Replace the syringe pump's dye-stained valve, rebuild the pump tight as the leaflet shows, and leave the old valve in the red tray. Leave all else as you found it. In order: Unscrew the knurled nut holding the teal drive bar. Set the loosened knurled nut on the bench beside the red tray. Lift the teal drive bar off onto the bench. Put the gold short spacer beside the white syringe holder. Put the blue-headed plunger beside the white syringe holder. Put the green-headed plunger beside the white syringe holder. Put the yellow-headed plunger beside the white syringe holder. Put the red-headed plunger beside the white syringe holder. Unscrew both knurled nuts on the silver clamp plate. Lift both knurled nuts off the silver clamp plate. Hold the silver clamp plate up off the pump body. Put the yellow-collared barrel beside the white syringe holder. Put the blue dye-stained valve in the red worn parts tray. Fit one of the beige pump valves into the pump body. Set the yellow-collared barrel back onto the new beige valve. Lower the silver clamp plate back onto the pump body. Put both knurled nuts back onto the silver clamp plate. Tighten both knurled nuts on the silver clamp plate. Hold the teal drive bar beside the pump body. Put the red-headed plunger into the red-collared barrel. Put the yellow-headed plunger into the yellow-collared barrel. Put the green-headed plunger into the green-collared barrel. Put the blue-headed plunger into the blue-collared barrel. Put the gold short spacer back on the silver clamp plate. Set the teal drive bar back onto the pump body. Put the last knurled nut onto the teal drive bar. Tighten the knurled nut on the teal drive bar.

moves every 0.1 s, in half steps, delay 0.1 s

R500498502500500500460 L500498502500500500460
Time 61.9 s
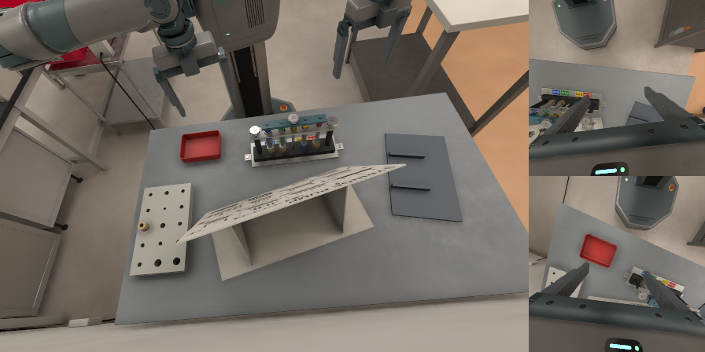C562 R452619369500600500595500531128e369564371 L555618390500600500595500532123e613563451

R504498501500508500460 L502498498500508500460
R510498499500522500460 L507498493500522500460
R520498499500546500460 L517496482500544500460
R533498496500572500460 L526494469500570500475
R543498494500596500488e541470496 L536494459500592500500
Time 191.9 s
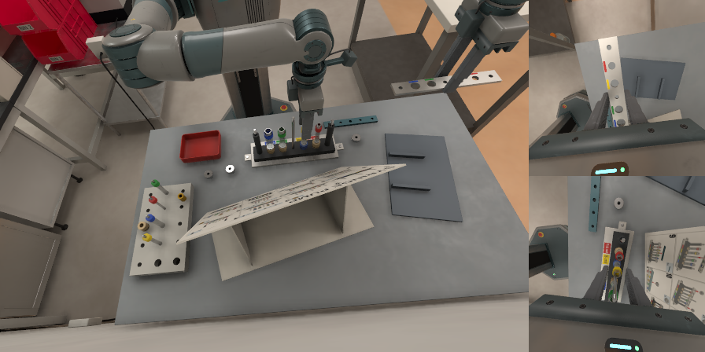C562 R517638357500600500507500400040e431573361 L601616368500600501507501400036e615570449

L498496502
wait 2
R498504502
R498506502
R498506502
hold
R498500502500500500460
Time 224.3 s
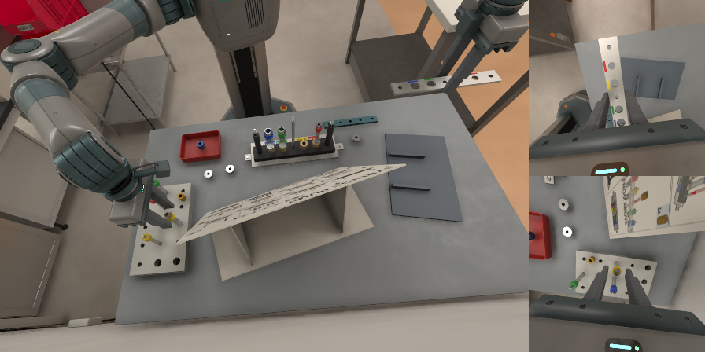C562 R427643299500600500507500400040e372578365 L600616368500600501507501400036e615570449

hold
hold
hold
R500498502500500500460
hold
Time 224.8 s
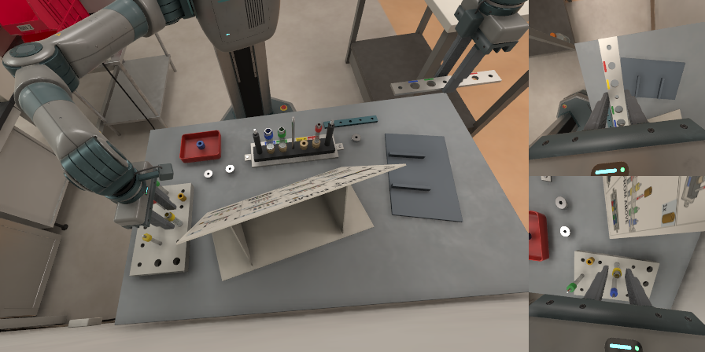C562 R427644299500600500507500400038e372579365 L600616368500600501507501400036e615570449

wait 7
R502498502
hold
hold
hold
R500482502
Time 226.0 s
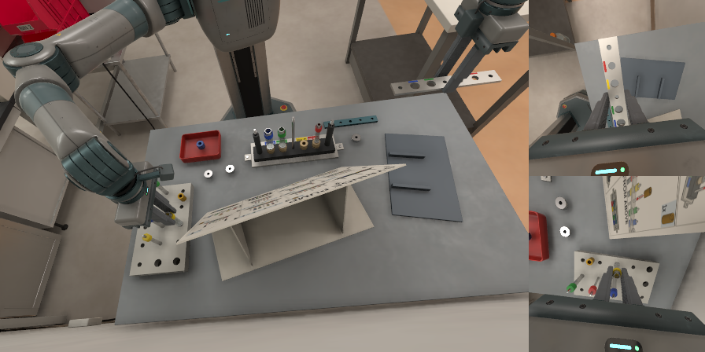C562 R427644299500600500507500400019e372579365 L600616368500600501507501400036e615570449

R501462504
R507428507
R518402515
R542394530
R568402548
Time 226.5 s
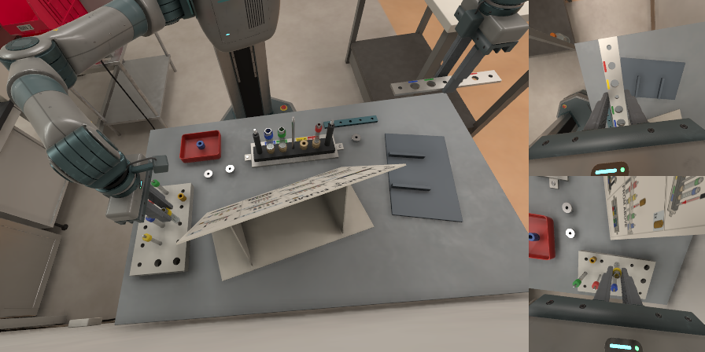C562 R429633300500600500507500400019e374573366 L600616368500600501507501400036e615570449

R590420563e547454496
R605436571e553454497
R611450576
R616456579
R616460579
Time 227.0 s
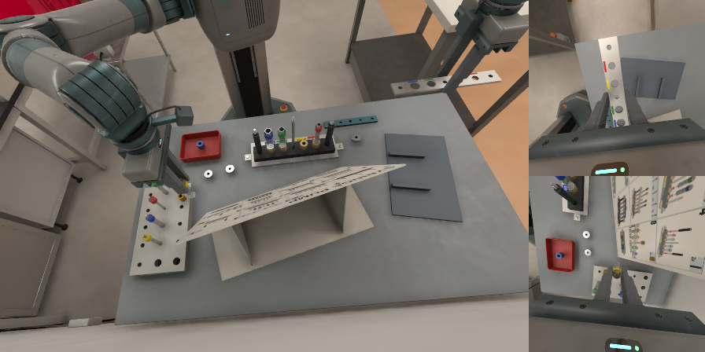C562 R448619313499600499507499400019e383563366 L600616368500600501507501400036e615570449

R616460579
R616462579
R616462581e583466499
R616460579e589464502
R616462579e592466505
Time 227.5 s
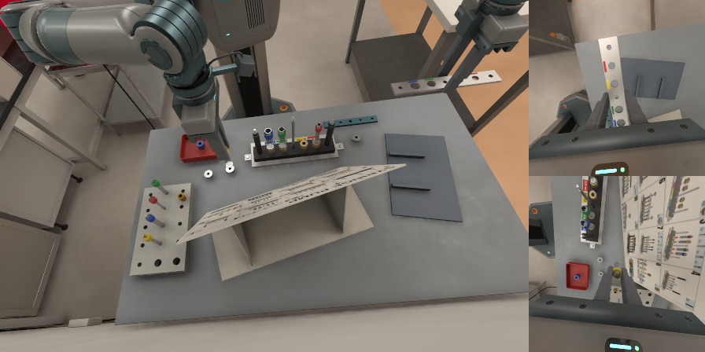C562 R473611329499600500507500400019e399556365 L600616368500600501507501400036e615570449

R614462578e596470507
R614462578e599470512
R614462578
R614466578
R611478576
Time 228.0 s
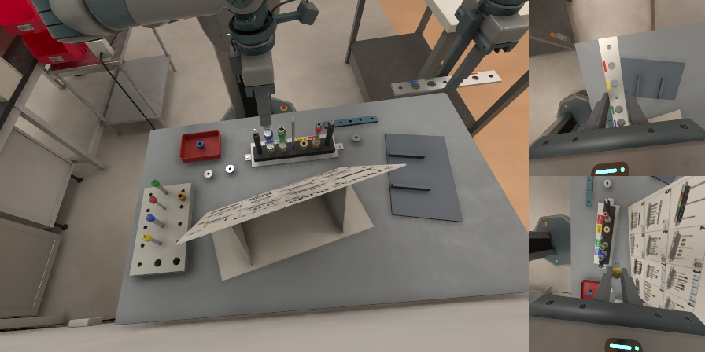C562 R500603346499600500507500400019e419549368 L601616368500600501507501400036e615570449

R602496569
R577534553
R553572538
R529606522
R514624514e510562473
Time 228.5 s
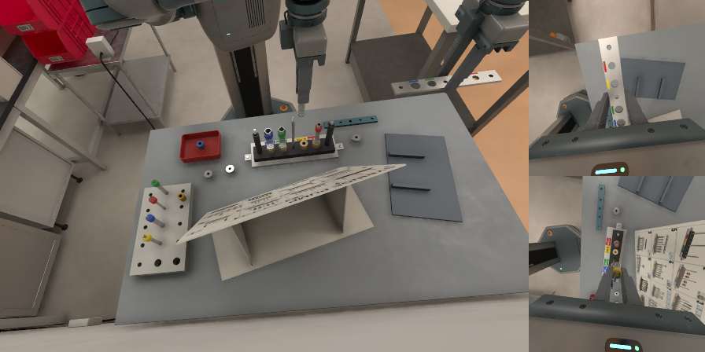C562 R516611356499600499507500400019e432552368 L601616368500600501507501400036e615570449

R507626509e504560474
R501616506e503558476
R499592504e502548482
R498566502
R498540502
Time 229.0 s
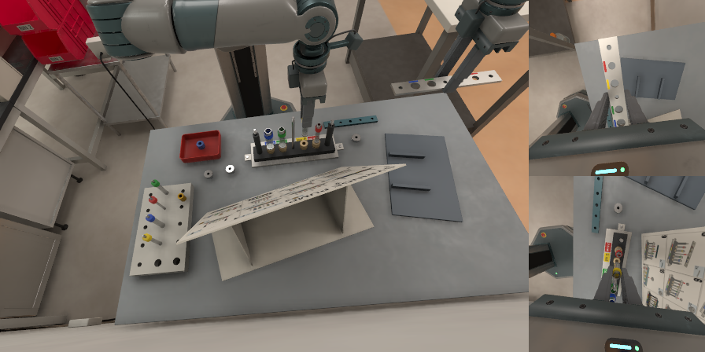C562 R517633357500600500507500400019e432562364 L601616368500600501507501400036e615570449

R498520502
R498508502
hold
hold
hold
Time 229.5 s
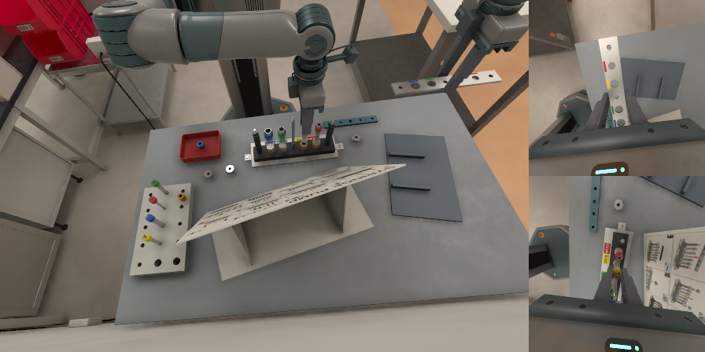C562 R517636357500600500507500400019e432564364 L601616368500600501507501400036e615570449

hold
hold
R496498501
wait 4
R496502501
R496510501
R496518501
R498516502
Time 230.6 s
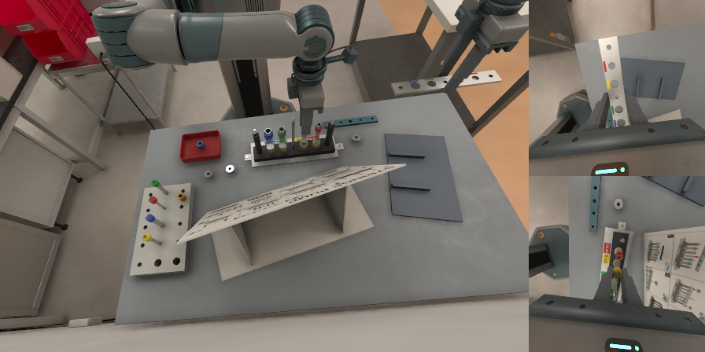C562 R517638357500600500507500400019e432564363 L601616368500600501507501400036e615570449

R498512502
hold
hold
hold
hold
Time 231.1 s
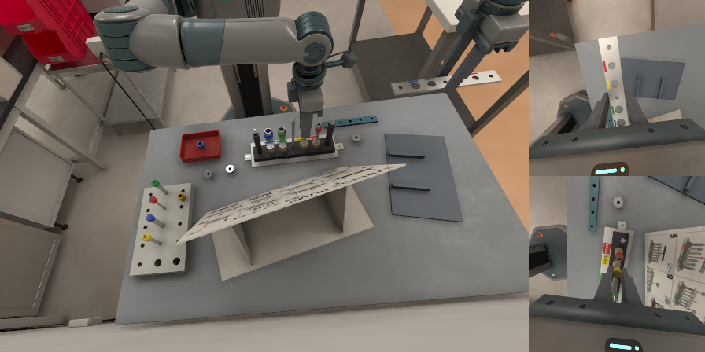C562 R517639357500600500507500400019e432565363 L601616368500600501507501400036e615570449

R498500502500500500521
hold
hold
hold
hold
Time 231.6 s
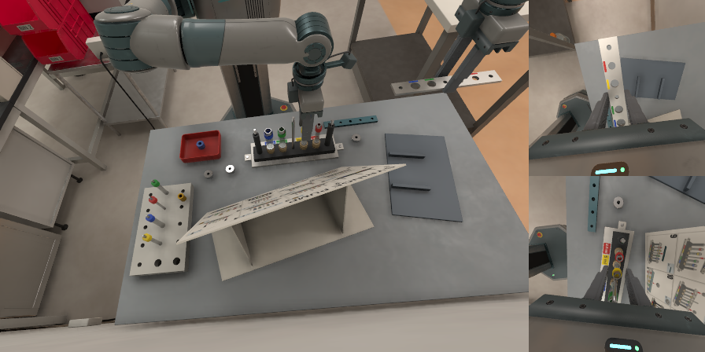C562 R517640357500600500507500400040e432565363 L601616368500600501507501400036e615570449

hold
R498494502 L494496501
R498480502 L480496499
R496460501 L460496496
R492430501 L426494494
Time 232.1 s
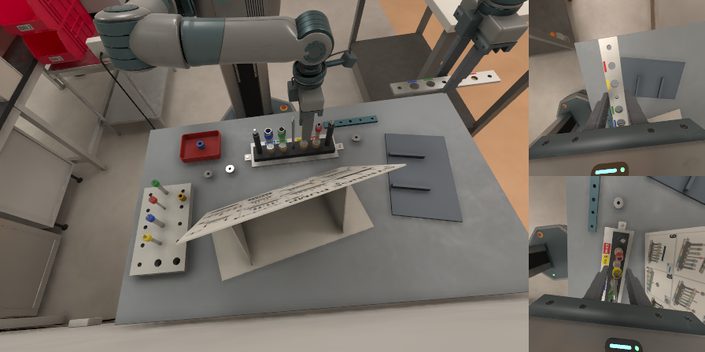C562 R517636357500600500507500400040e432564363 L597616367500600501507501400036e614570448

R484404498500500500504 L396492490e474488466
R461402493 L373492486e466484455
R433416487 L363490485e459482448
R402450478 L357492484e453484443
R381482473 L355492482e448486440
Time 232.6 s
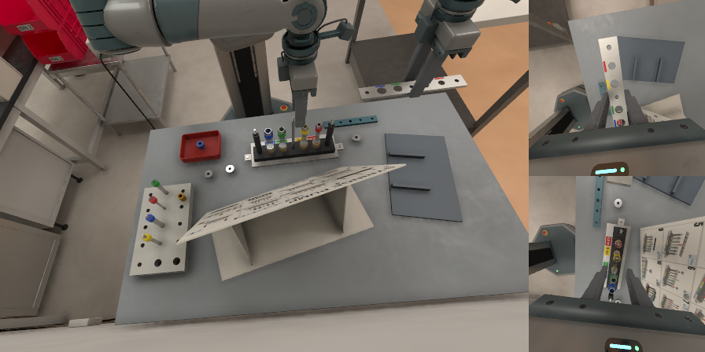C562 R505620354500600500507500400044e423556365 L571615364501600501507500400036e608567440

R369510470 L353494484500500502500e444488438
R365524469 L355494484e436486435
R365534471 L355492484e432484436
R367540471 L357492484e424482433
R371552472 L357492484e419484432
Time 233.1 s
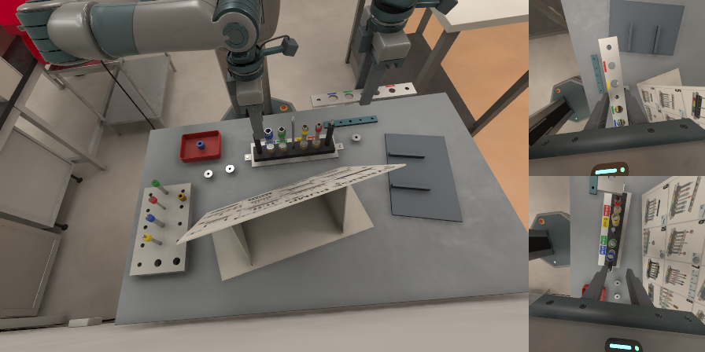C562 R478626348500600499507499400044e397560364 L542614360500600500507500400036e595563427

R377562473 L357494484e414486434
R380572475 L357494484e408486437
R384574476 L363496485e407488441
R386578476500500500500 L381510488
R390578477 L406528491
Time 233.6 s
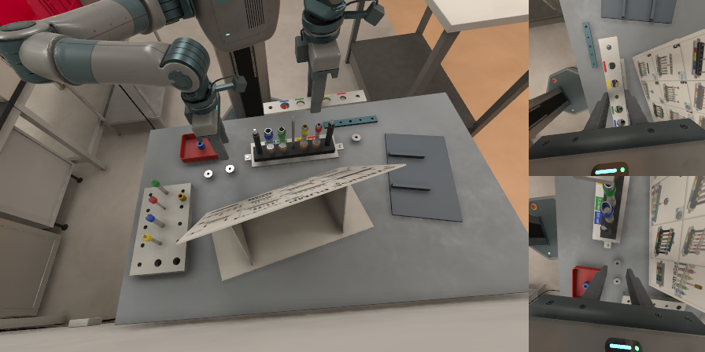C562 R456640343500600500507500400044e374570366 L516614357500600501507501400036e577560415

R408582481 L442540496
R431582486e448548513 L472542500
R459570492e471536506 L492530503
R480552497e490522501 L500518502
R492534501
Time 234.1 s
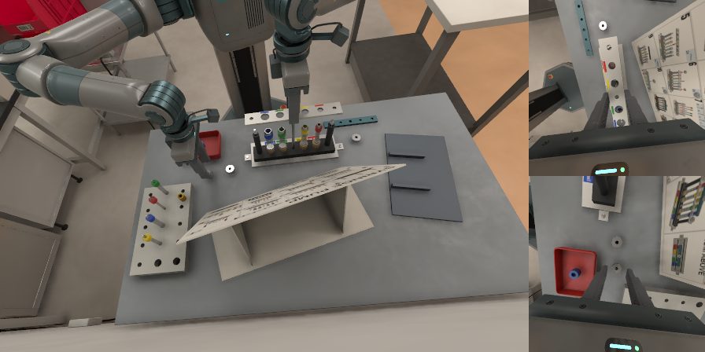C562 R442656339500600500507500400044e363579369 L508621356500600500507501400036e573563411

R498518502
hold
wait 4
R501498504 L501498504
R503498505 L505498505
hold
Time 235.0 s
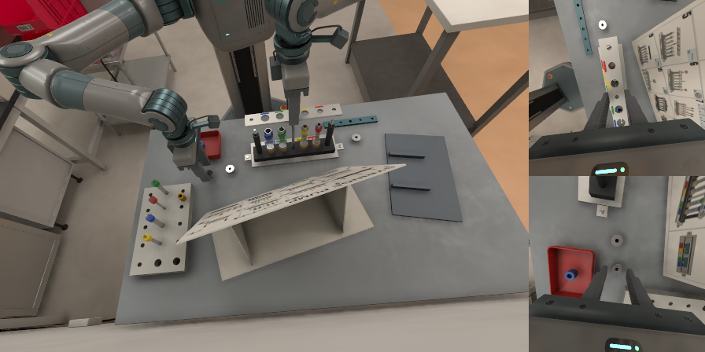C562 R442658339500600500507500400044e363580369 L508622356500600500507501400036e573564411

hold
R504498503
L502498502
hold
hold
L501510504
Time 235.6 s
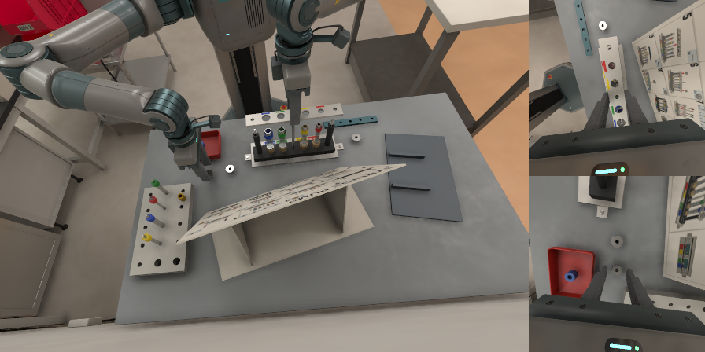C562 R442658339500600500507500400044e363580369 L509622356500600501507501400036e573564411

L501520504
L501530504
L502530502
L502524502
hold
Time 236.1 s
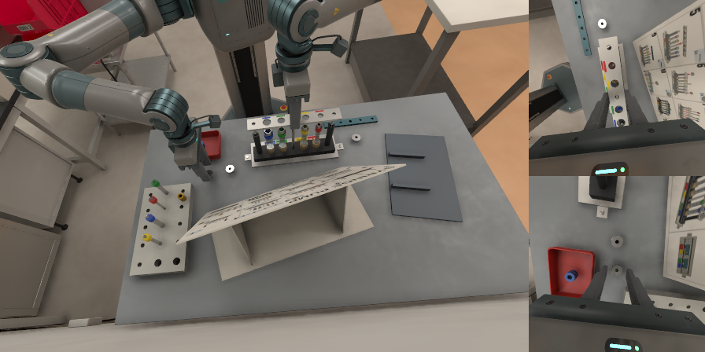C562 R442658339500600500507500400044e363580369 L509628356500600501507501400036e574567411

hold
L499500504
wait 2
L502498502
hold
L502506502
L502520502
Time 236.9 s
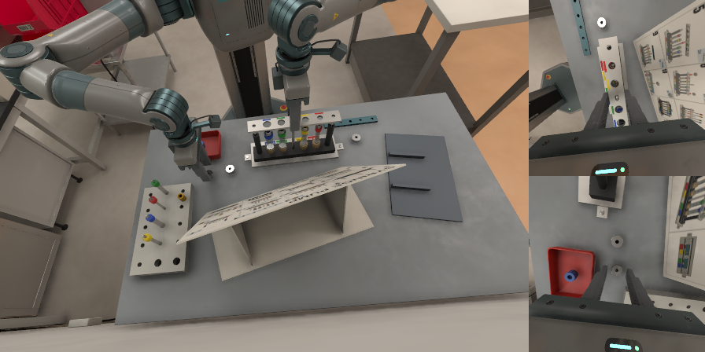C562 R442658339500600500507500400044e363580369 L509629357500600501507501400036e574568411

L502532502e499516494
L502540502e501520494
L502534502e501514496
L501524504e501514496
hold
